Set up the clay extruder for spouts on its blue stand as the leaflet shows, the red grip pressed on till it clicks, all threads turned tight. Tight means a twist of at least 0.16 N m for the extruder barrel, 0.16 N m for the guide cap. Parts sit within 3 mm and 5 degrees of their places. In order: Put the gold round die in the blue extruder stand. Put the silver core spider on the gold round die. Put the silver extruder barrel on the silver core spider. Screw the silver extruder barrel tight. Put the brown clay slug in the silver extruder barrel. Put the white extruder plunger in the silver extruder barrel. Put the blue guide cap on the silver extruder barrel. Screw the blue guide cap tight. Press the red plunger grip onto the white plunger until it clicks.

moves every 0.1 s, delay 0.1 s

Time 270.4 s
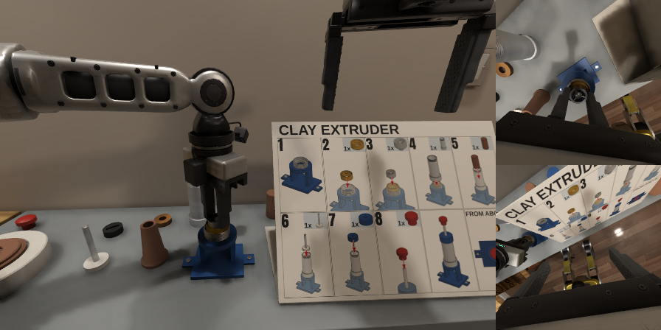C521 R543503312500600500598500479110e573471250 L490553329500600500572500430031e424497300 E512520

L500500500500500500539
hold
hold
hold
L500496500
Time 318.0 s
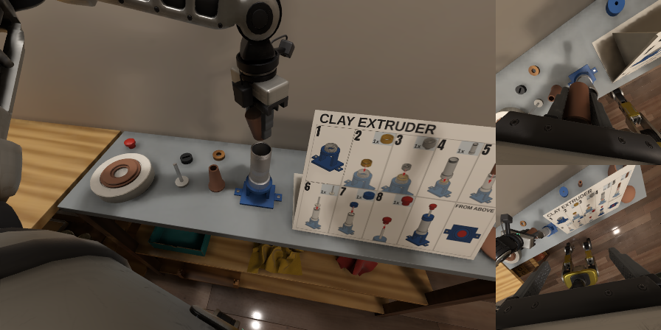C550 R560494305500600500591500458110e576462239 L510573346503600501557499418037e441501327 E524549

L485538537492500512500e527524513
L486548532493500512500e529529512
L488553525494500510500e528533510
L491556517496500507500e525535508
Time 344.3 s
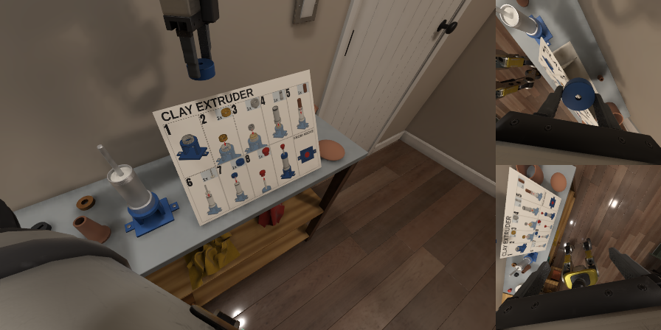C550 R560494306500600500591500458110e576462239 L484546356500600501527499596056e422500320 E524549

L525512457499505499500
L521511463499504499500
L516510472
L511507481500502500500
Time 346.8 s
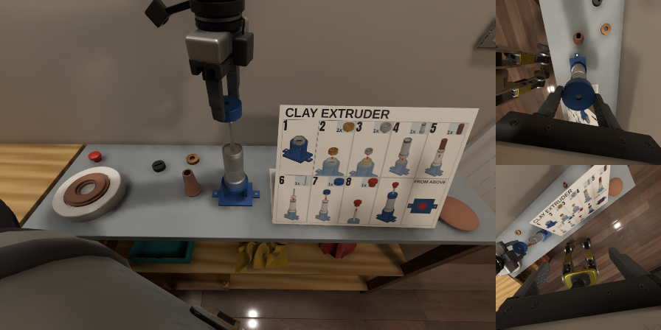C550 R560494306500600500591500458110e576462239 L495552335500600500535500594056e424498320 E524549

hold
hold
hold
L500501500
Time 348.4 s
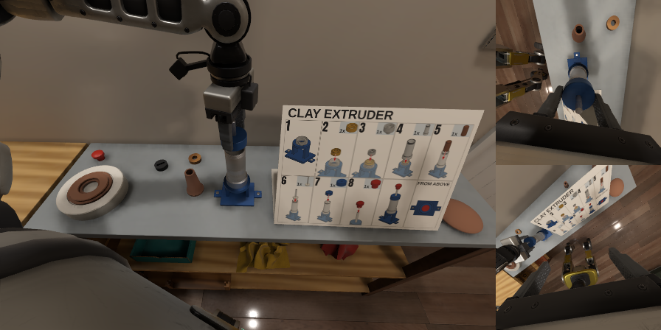C550 R560494306500600500591500458110e576462239 L498573335500600500535500594056e427505325 E524549

L500509500
L500506500
L499503500
hold
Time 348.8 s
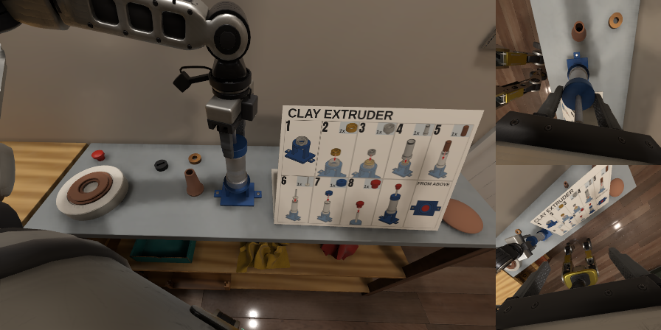C550 R560494306500600500591500458110e576462239 L498576335500600500535500594056e427506325 E524549

hold
L499502500500523500500
L499502500500546500500
L499502500500554500500e500504501
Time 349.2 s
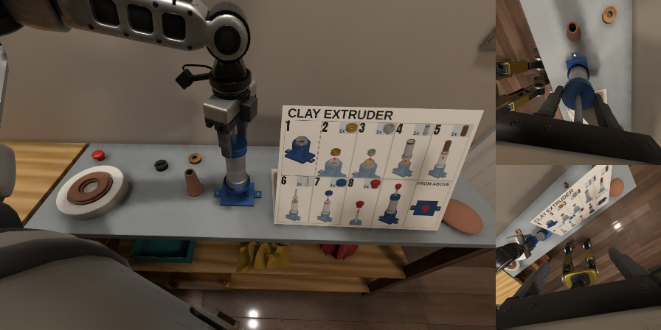C550 R560494306500600500591500458110e576462239 L498576335500600500563500577056e427508326 E524549

L499503500500555501500
L499503500500556501500
L499503500500556500500
L500503500500556501500e500503501
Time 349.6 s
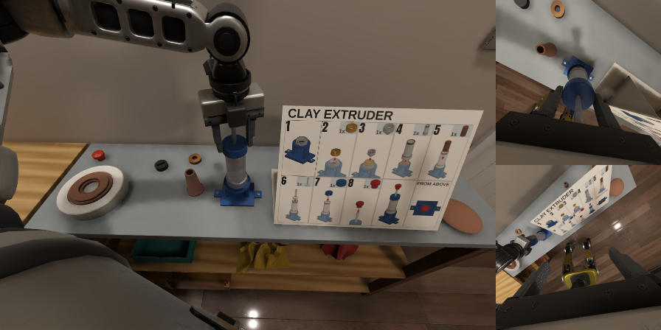C550 R560494306500600500591500458110e576462239 L498577335501600501600499506056e426510326 E524549

L500503501500556501500
L500503501499555501500
L500502501500555501500e501503501
L500502500500556501500
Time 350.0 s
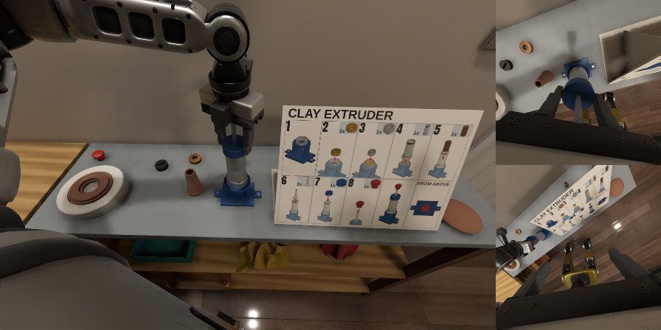C550 R560494306500600500591500458110e576462239 L498576335500600500572500431056e426511326 E524549

L500503500500556500500
L500503500500555500500e500504501
L501502500500555501500
L501503500500556500500
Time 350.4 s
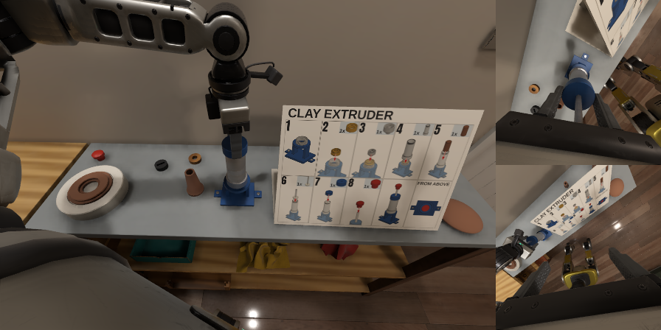C550 R560494306500600500591500458110e576462239 L497577335500600500498500400056e426513327 E524549

L501503500500556500500e500504501
L501502500500556500500
L501502500500556500500
L500502499500556500500e499502500
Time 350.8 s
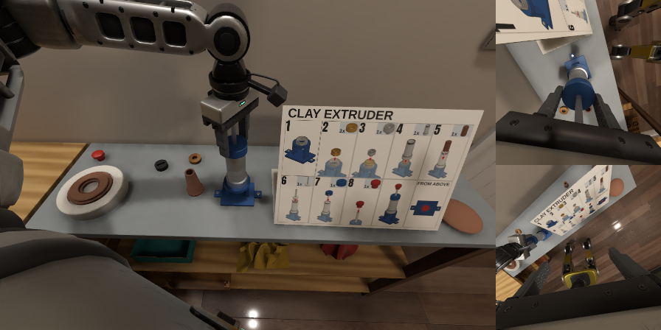C550 R560494306500600500591500458110e576462239 L497577335500600500425500434056e426515327 E524549

L500502499500555500500
L500502499500555500500
L500502499500556500500e501504501
L500502499500556500500
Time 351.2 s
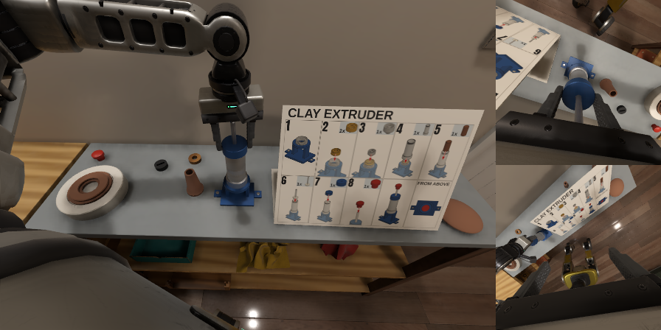C550 R560494306500600500591500458110e576462239 L498577335500600500401500510056e426516327 E524549

L500502499500556501500
L500502499500556501500e502502501
L499502499499554501500
L499502499500545501500
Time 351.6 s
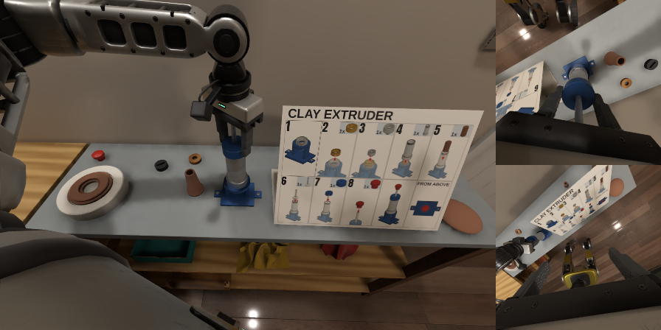C550 R560494306500600500591500458110e576462239 L498577335501600500440500580056e426517327 E524549

L499502499500534501500
L499502499500519501500
L499502500500507501500
hold
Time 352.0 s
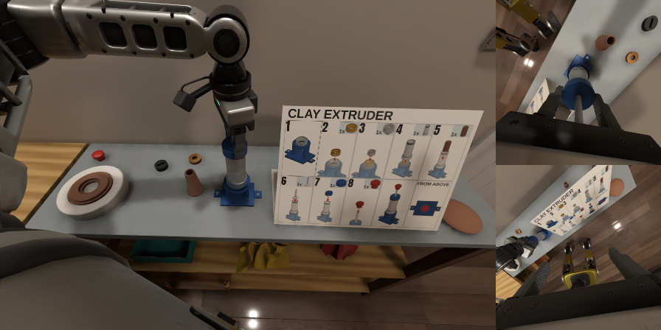C550 R560494306500600500591500458110e576462239 L498577335501600500467500595056e426518327 E524549

hold
L500500500500500500500
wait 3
L500500500500500500510
hold
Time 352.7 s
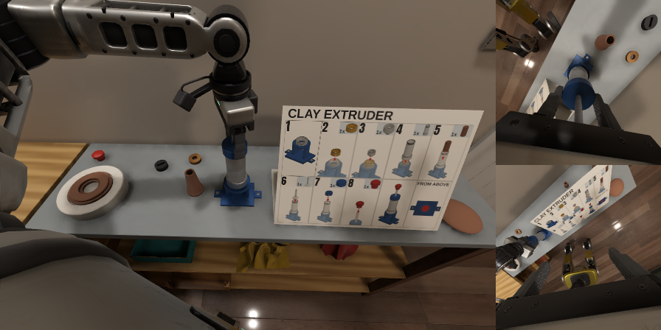C550 R560494306500600500591500458110e576462239 L498577335501600500468500595065e426518327 E524549

hold
hold
L500500500500499500500
L500501500500482500500
L499503500500459500500
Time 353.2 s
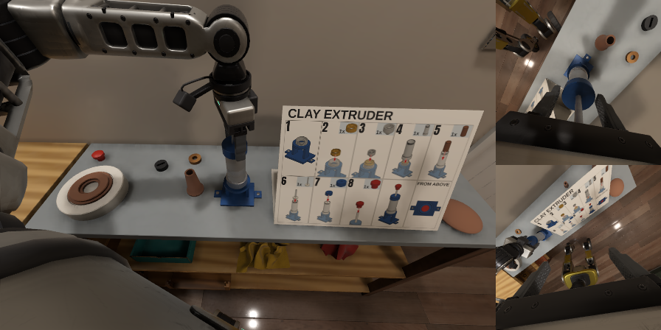C550 R560494306500600500591500458110e576462239 L498577335500600500458500591066e426518327 E524549

L499502500500448500500e502499500
L500501500500445500500
L500500500500445500500e502496500
L500500500500445500500
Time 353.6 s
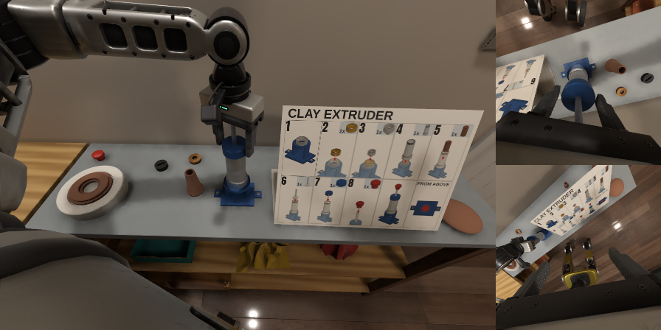C550 R560494306500600500591500458110e576462239 L498578335500600500409500542066e426518327 E524549

L500500500500445500500
L500500499500445500500e500496499
L500500500500445500500
L501500500500445500500
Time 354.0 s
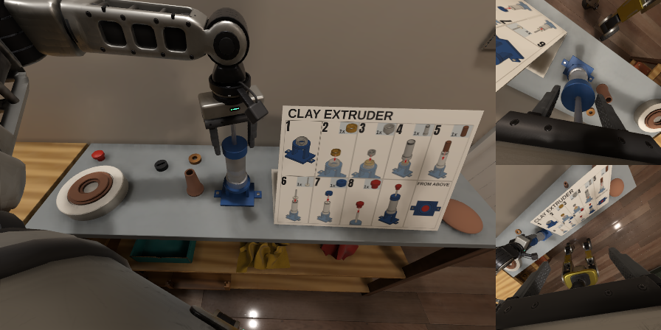C550 R560494305500600500591500458110e576462239 L497578335500600500412500452066e426516327 E524549

L500500500500445500500e501496500
L500500500500445500500
L500500500500445500500
L500500500500445500500e502498500
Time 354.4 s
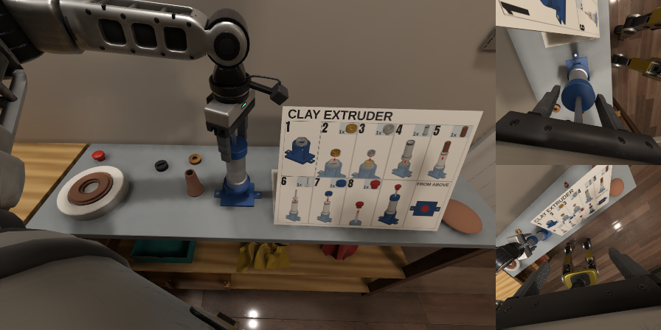C550 R560494306500600500591500458110e576462239 L498578335500600500476500403066e426516327 E524549

L500500500500445500500
L500500500500444500500e501495499
L500500500500444500500
L500499500500445500500
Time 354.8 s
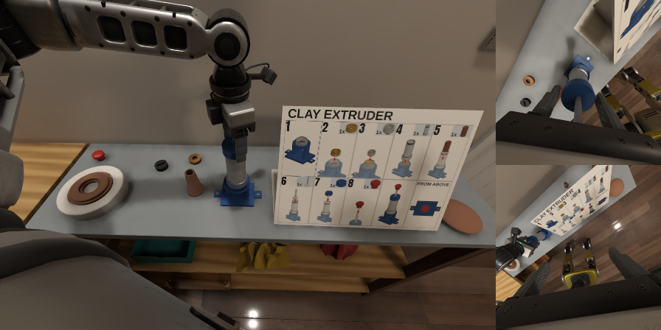C550 R560494305500600500591500458110e576462239 L498578335500600500556500417066e426513327 E524549

L500500500500445500500e499495499
L500500500500445500500
L500500500500445500500
L500500500500446500500
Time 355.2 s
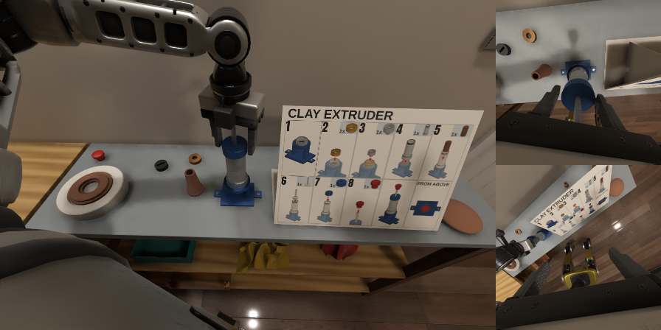C550 R560494306500600500591500458110e576462239 L498578335500600500599500486066e427512327 E524549

L500500500500453500500e500495499
L500500500500464500460
L500500500501479500460
L500500500500492500460
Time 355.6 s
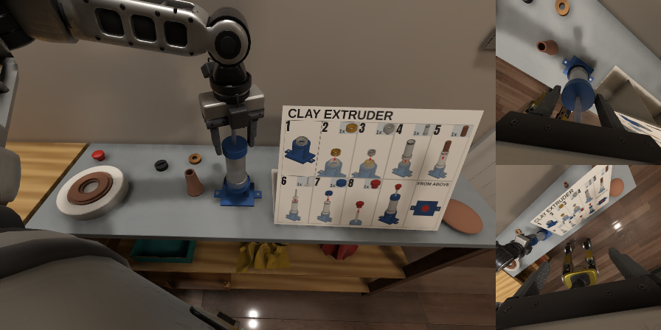C550 R560494306500600500591500458110e576462239 L498578335500600500592500539056e427511326 E524549

L500500500500499500490
L500500500500500500490
L500500500500500500490
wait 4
L500500500500523500500
L500500500500547500500
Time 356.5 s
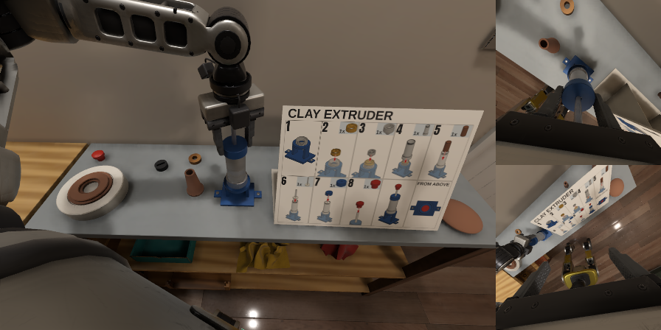C550 R560494306500600500591500458110e576462239 L498578335500600500593500537056e427511326 E524549

L500500500500555500500e499502500
L500500500500555500500
L500500500500555500500
L500500500500555500500e501503501
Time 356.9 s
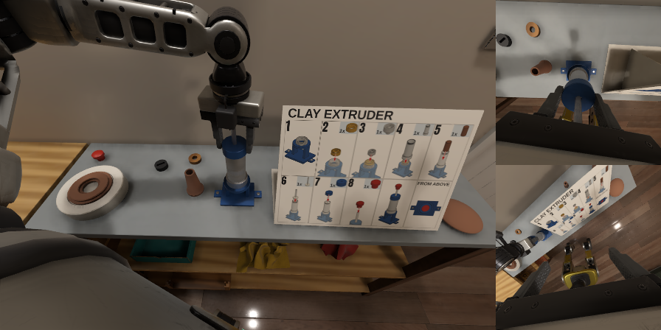C550 R560494306500600500591500458110e576462239 L497578335500600500590500457056e426513327 E524549

L500500500500556500500
L500500500500556501500
L500500500500555501500e502503501
L500500500500555500500
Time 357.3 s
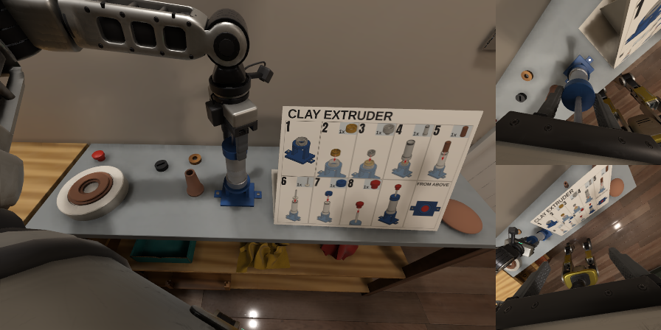C550 R560494306500600500591500458110e576462239 L497578335500600500529500404056e426515327 E524549

L500500500500556500500e500501500
L500500500500556501500
L500500500500555501500
L500500500500555500500
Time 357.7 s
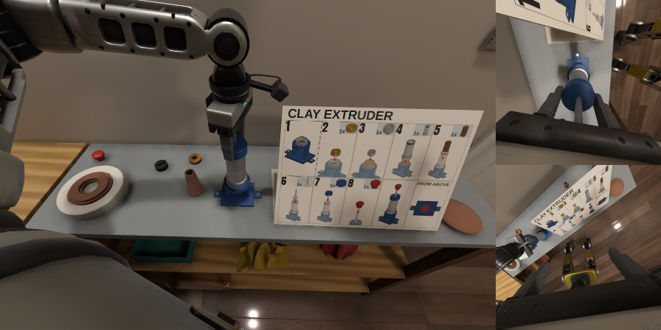C550 R560494306500600500591500458110e576462239 L498578335500600501448501414056e426516327 E524549

L500500500499555500500e500501500
L500500500499556501500
L500500500500556501500
L500500500500555501500e502501501
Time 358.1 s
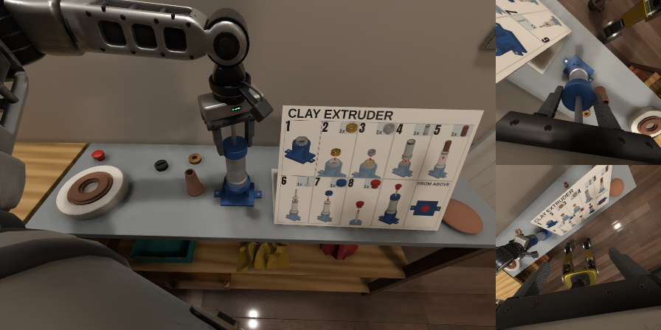C550 R560494306500600500591500458110e576462239 L498578335501600500402501481056e426517327 E524549

L500500500500555501500
L500500500500556501500
L500500500500556501500e502502501
L500500500500554501500
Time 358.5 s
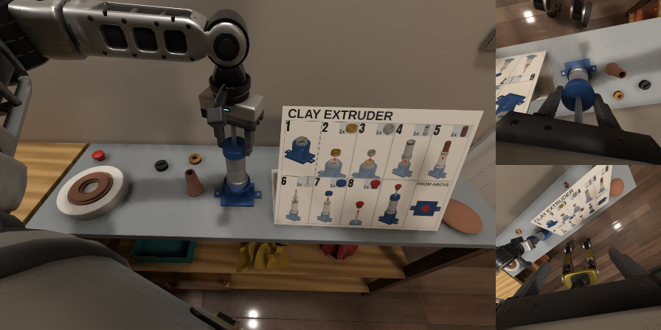C550 R560494306500600500591500458110e576462239 L498578335501600500420501560056e426518327 E524549

L500500500500545501500
L500500500500533500500
L500499500501518500500
L500499500501506500500e502497500
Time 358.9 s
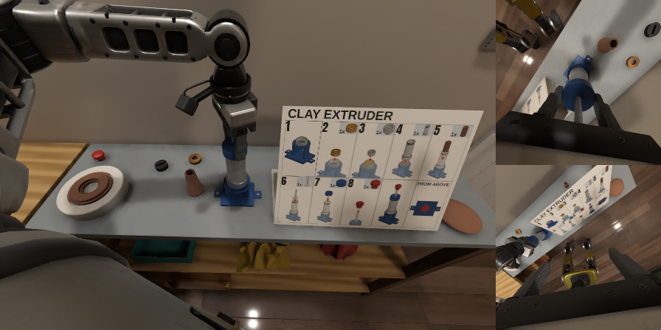C550 R560494306500600500591500458110e576462239 L498578335500600500467500595056e426520328 E524549

hold
hold
hold
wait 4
L500498500501500500510
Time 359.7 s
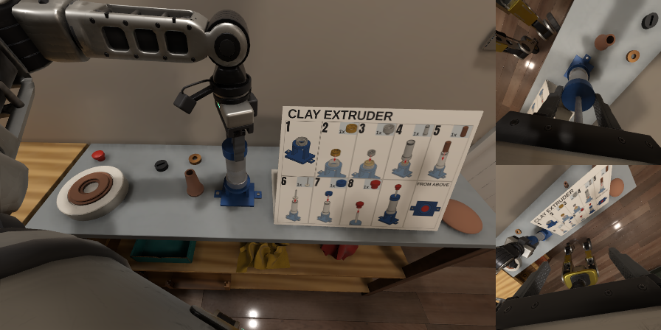C550 R560494306500600500591500458110e576462239 L498579335500600500470500595056e426519327 E524549

hold
hold
hold
L500501500500488500500
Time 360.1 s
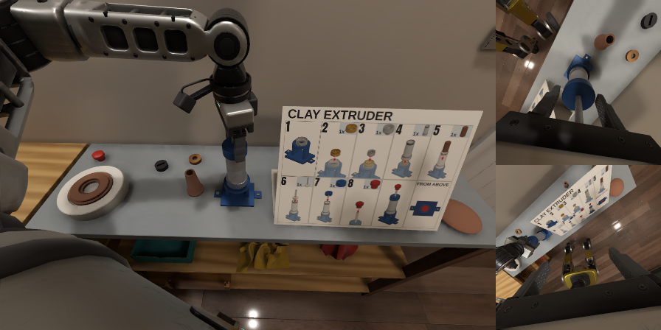C550 R560494306500600500591500458110e576462239 L498578335500600500470500595066e426519327 E524549

L500500500500466500500
L500499500500451500500e502496500
L500499500500447500500
L500500500500446500500
